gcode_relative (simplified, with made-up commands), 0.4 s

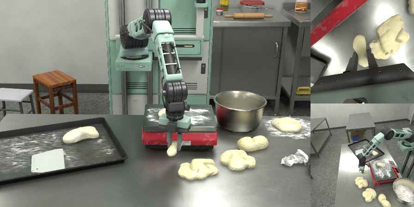R 827 70 883, 1 0 -100, 32 95 0, 26. Camera 2272 35 1661, -92 -2 -38, -3 100 0

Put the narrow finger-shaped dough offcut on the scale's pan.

G91 G1 X-45.3 Y26.2 Z66.7 A0.0 B-0.1 C-1.3 S25.7
